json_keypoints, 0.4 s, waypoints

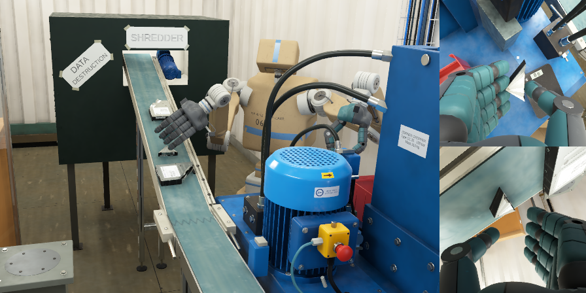R 719 -208 211, 52 -59 -62, 84 49 25, 48, tips 0 -39 181, 43 35 184, 14 35 184, -14 35 184, -43 35 184. L 648 477 244, 43 -12 -90, 14 -97 19, 26, tips 0 35 180, 43 -17 183, 14 -17 183, -14 -17 183, -43 -17 183. Camera 2260 835 742, -85 -44 -29, -47 88 3
{"right": {"points": [656.4, -136.8, 285.2, 690.3, -224.2, 202.9, 747.7, -191.0, 219.7], "thumb": [0.0, -38.8, 180.6], "index": [42.7, 35.4, 183.8], "middle": [14.2, 35.4, 183.8], "ring": [-14.2, 35.4, 183.8], "little": [-42.7, 35.4, 183.8]}, "left": {"points": [596.8, 490.5, 351.3, 651.4, 454.2, 248.2, 645.1, 498.9, 239.4], "thumb": [0.0, 35.2, 179.9], "index": [42.7, -16.6, 183.4], "middle": [14.2, -16.7, 183.4], "ring": [-14.2, -16.6, 183.4], "little": [-42.7, -16.6, 183.4]}}

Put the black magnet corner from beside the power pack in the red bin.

{"right": {"points": [656.6, -137.0, 285.2, 690.5, -224.4, 202.9, 747.8, -191.3, 219.6], "thumb": [0.0, -38.4, 180.6], "index": [42.7, 35.8, 183.8], "middle": [14.2, 35.3, 183.8], "ring": [-14.2, 35.8, 183.8], "little": [-42.7, 35.3, 183.8]}, "left": {"points": [581.0, 537.0, 350.5, 631.6, 516.9, 242.4, 634.5, 548.0, 242.5], "thumb": [0.0, 24.2, 177.5], "index": [42.7, -12.0, 181.7], "middle": [14.2, -12.1, 181.7], "ring": [-14.2, -12.4, 181.9], "little": [-42.7, -12.4, 181.9]}}
